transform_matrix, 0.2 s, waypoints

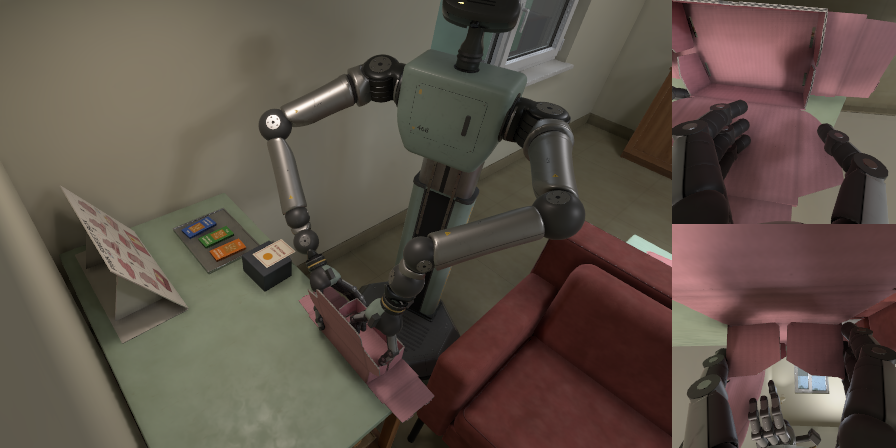R 531 -50 819, 31 76 -57, -94 34 -5, 124, tips 0 -72 146, 23 71 147, 0 70 147, -23 70 147. L 633 91 912, 18 -16 -97, 35 93 -8, 80, tips 0 49 145, 23 -49 146, 0 -48 146, -23 -48 146. Base. Camera 1218 288 1824, -66 -37 -65, -53 84 7
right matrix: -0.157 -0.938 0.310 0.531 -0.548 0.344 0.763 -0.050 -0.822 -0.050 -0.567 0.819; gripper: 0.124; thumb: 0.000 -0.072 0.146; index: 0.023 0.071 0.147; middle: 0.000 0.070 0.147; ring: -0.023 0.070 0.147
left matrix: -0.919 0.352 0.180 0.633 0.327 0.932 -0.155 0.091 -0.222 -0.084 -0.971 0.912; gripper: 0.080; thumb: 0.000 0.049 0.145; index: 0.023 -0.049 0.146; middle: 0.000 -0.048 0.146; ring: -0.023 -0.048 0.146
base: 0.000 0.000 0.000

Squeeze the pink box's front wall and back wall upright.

right matrix: -0.159 -0.942 0.296 0.529 -0.549 0.334 0.766 -0.051 -0.820 -0.040 -0.570 0.815; gripper: 0.110; thumb: 0.000 -0.040 0.152; index: 0.023 0.057 0.150; middle: 0.000 0.044 0.152; ring: -0.023 0.064 0.149
left matrix: -0.935 0.337 0.112 0.660 0.320 0.937 -0.143 0.082 -0.153 -0.098 -0.983 0.909
